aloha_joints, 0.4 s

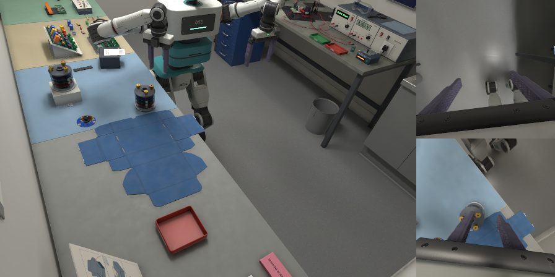R joints 102 70 -68 120 -69 115 105, 336 -316 206, 0 0 -100, 76 65 0, 59. L joints 123 29 -104 81 -62 97 -129, 490 155 235, 0 0 -100, 0 -100 0, 128. Torso joints 294. Base. Camera 1495 -835 948, -59 44 -68, 51 85 11
[2.145, 0.501, -1.811, 1.415, -1.086, 1.698, -2.257, 1.00, 1.772, 1.225, -1.193, 2.099, -1.201, 2.012, 1.827, 0.46, 0.294, 0.000, 0.000, 0.000]

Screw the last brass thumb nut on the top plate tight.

[2.145, 0.501, -1.811, 1.414, -1.086, 1.698, -2.257, 1.00, 1.989, 1.035, -1.362, 2.073, -1.083, 1.941, 2.011, 0.47, 0.293, 0.000, 0.000, 0.000]
